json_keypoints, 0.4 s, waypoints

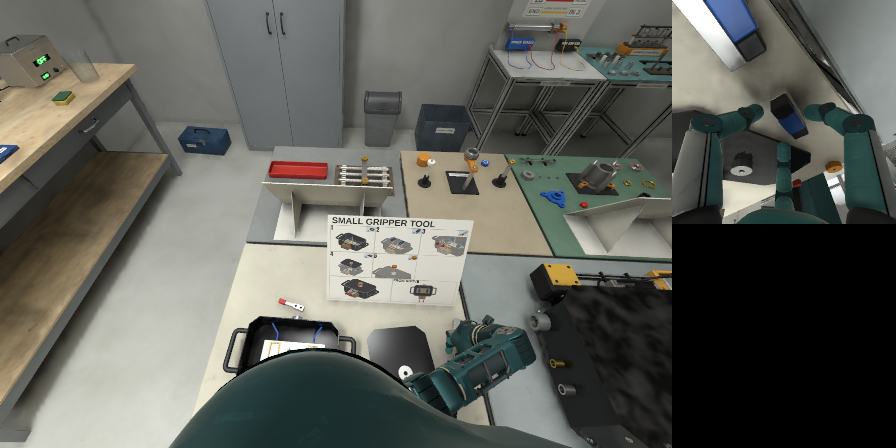R 204 -381 38, -20 11 -97, -98 -1 19, 56, tips 0 -36 153, 31 18 152, -32 18 153. Base. Head -12 52. Camera 103 -16 889, 60 -13 -79, -21 -98 0
{"arm": {"points": [227.4, -394.3, 154.8, 241.3, -380.2, 30.5, 166.6, -381.2, 45.3], "thumb": [0.0, -36.4, 152.9], "index": [31.2, 18.0, 152.3], "middle": [-31.8, 18.4, 152.5]}, "base": [0.0, 0.0, 0.000], "head": [-0.210, 0.907]}

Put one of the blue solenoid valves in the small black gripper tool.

{"arm": {"points": [227.4, -394.5, 146.9, 230.5, -380.6, 24.8, 177.6, -381.2, 35.3], "thumb": [0.0, -27.9, 151.3], "index": [23.3, 13.4, 150.8], "middle": [-22.9, 13.5, 151.0]}, "head": [-0.213, 0.909]}
